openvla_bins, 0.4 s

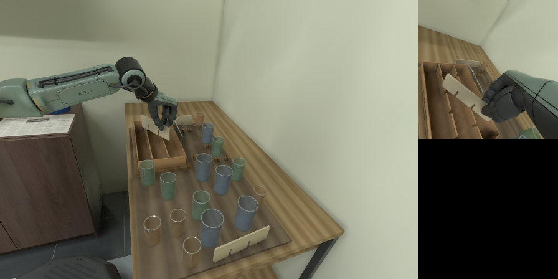R -181 -56 794, -5 83 56, 55 -44 71, 0, tips 19 47 148, 30 66 150, 8 64 150, -14 51 67. Base. Camera 1331, 10 -86 -50

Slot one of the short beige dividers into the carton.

126 114 154 134 76 98 0 128 128 128 128 128 128 128 128 128 128 128 128 128 128 128
